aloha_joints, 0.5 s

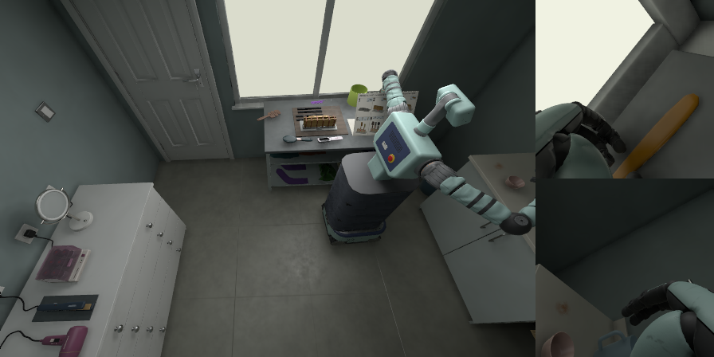R joints 70 82 -36 99 -91 60 134, 589 -257 1065, 38 12 -92, 49 82 30, 72, tips 13 -3 105, 17 81 105, 4 82 105. L joints 52 104 -103 72 -112 26 -93, 293 785 760, -1 0 -100, -16 -99 1, 13, tips 14 -21 90, 14 -57 92, 6 -37 62. Torso joints 179. Base. Camera -744 -777 1996, 2 57 -82, 100 -8 -4
[0.911, 1.815, -1.801, 1.259, -1.956, 0.458, -1.628, 0.16, 0.014, -0.021, 0.090, 0.014, -0.057, 0.092, 0.006, -0.037, 0.062, 1.214, 1.428, -0.620, 1.731, -1.585, 1.052, 2.347, 0.90, 0.013, -0.003, 0.105, 0.017, 0.081, 0.105, 0.004, 0.082, 0.105, 0.179, 0.000, 0.000, 0.000]

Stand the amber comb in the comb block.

[0.902, 1.801, -1.803, 1.248, -1.964, 0.448, -1.610, 0.14, 0.014, -0.023, 0.090, 0.014, -0.055, 0.092, 0.006, -0.037, 0.061, 1.215, 1.427, -0.621, 1.731, -1.587, 1.053, 2.348, 0.90, 0.013, -0.003, 0.105, 0.017, 0.082, 0.105, 0.004, 0.081, 0.105, 0.179, 0.000, 0.000, 0.000]
